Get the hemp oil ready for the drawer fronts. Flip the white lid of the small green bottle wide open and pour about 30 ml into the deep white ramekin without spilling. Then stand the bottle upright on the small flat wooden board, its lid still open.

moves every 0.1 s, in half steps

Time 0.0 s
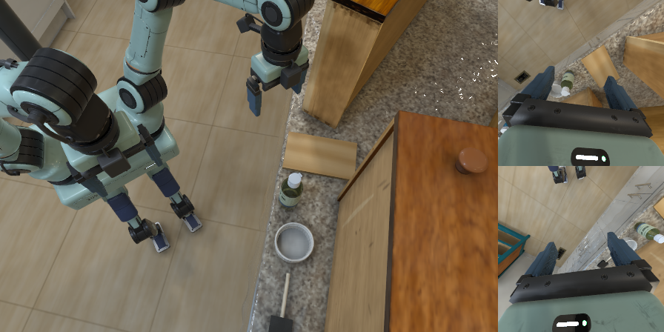C564 R445628308500600500583500555094e381604326 L511638356500600500583500555094e453602398

hold
R506506500500498497500 L500502503496498501500
R516514501496494493500 L499504507490492504500
R530528504493486487500 L499506516482486507500
R543540508490480482500 L499508521473480510500
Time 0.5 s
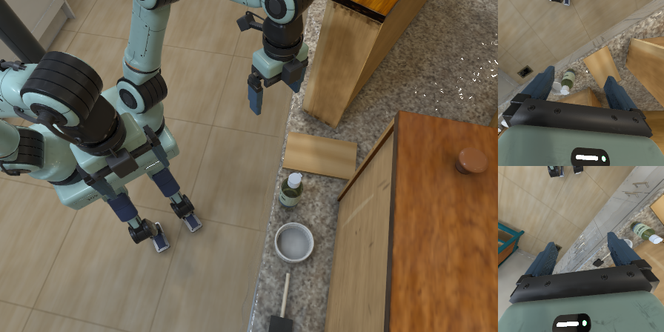C564 R449632308506600497580497560094e379604326 L511639357497600492580507560094e452601400

R551548510488476478500 L498510526468476513500
R554548510488476475500 L499510527466476515500
R554548510488476475500 L500508525465476516500
R553548509488476475500 L500508525465476513500
R554548510488476475500 L500508525465476513500
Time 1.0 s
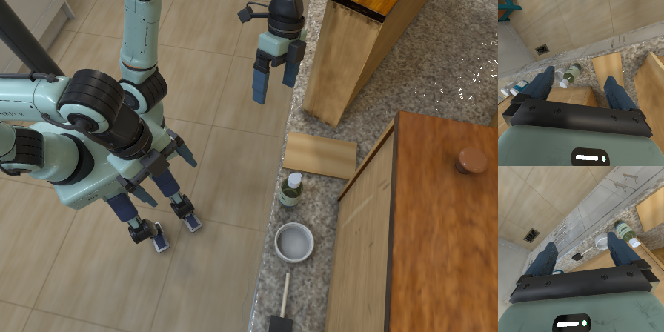C564 R461644311526596491565490575094e374602326 L511641363490592463565534568094e446600405

R554548510488476475500 L500508525466474515500
R554546510488476475500 L500508525466474515500
R554548510487476476500 L502508524466476515500
R554548510487476476500 L505508521465476513500
R554548510490476476500 L506508517466476515500
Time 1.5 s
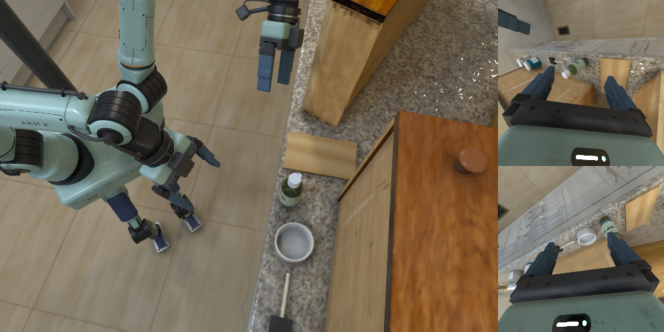C564 R473654313544589489549487586094e372601325 L511643368490579439547557567094e442599409

R554546510490476476500 L509508511466476515500
R554546510488476475500 L510508507466476515500
R553546512488476475500 L511508500466474515500
R553548512487476476500 L514510494466474515500
R553548512487476476500 L518510481466476515500
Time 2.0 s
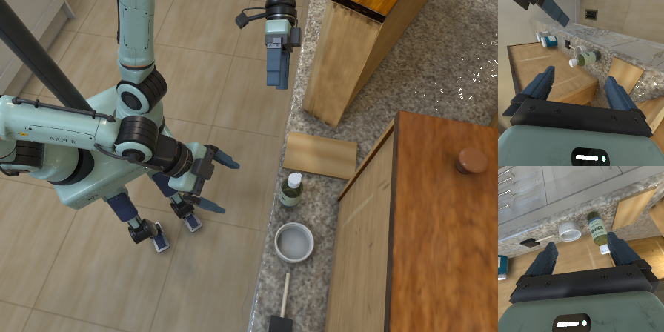C564 R487666316564576492526489596094e376603324 L514645369498555417524581553094e442599410

R553546512488476475500 L522512468466476515500
R553546512490476476500 L527514446466476515500
R551546513490476476500 L534516424465474513500
R551546513487476476500 L539520407465474513500
R551546513488476475500 L543522397466476515500
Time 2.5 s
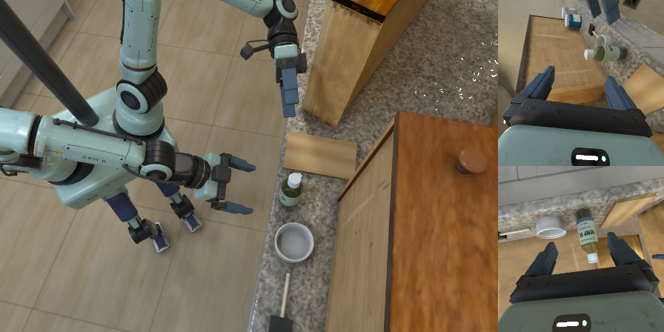C564 R498676319578563499507494600094e385607321 L520649356509533406507594533094e446600409

R544542512490480479500 L538520406471478513500
R536532509491484483500 L531514424478482509500
R521518507494490489500 L519508452486488506500
R509508503
R501502501500498497500 L501502493497498500500
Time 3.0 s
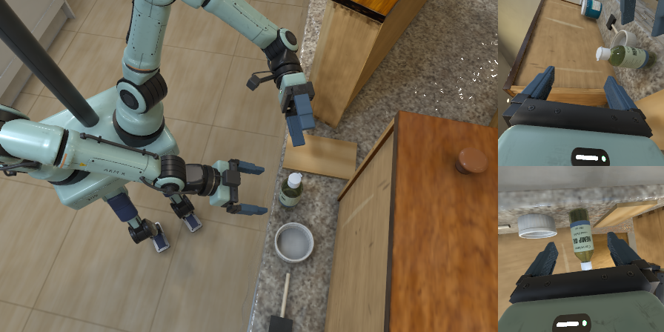C564 R505683321585553505494500600094e392612320 L527652340519518404496598518094e453602405

hold
L500500500
R504502501500500500482 L501500499
R518508501501500496500 L503502489
R538518501501500490500 L504504476
